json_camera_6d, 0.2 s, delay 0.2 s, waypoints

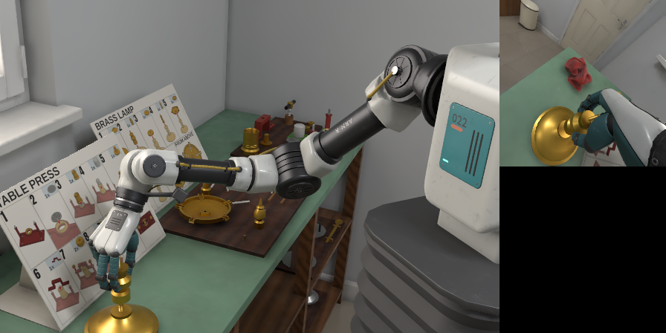R -255 221 1194, -5 91 42, -39 36 -84, 36, tips 14 21 124, 24 72 125, 7 73 125, -10 43 56, -22 42 51. Base. Camera 834, 5 -91 -41
{"arm": {"position": [-0.255, 0.221, 1.194], "rotation": [0.917, 0.209, -0.339, -0.395, 0.363, -0.844], "gripper": 0.036, "thumb": [0.014, 0.021, 0.124], "index": [0.024, 0.072, 0.125], "middle": [0.007, 0.073, 0.125], "ring": [-0.010, 0.043, 0.056], "little": [-0.022, 0.042, 0.051]}, "base": [0.000, 0.000, 0.000]}

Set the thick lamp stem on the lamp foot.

{"arm": {"position": [-0.256, 0.226, 1.197], "rotation": [0.917, 0.211, -0.337, -0.394, 0.362, -0.845], "gripper": 0.022, "thumb": [0.016, 0.049, 0.116], "index": [0.022, 0.058, 0.122], "middle": [0.006, 0.059, 0.120], "ring": [-0.010, 0.043, 0.056], "little": [-0.022, 0.042, 0.051]}, "base": [0.000, 0.000, 0.000]}
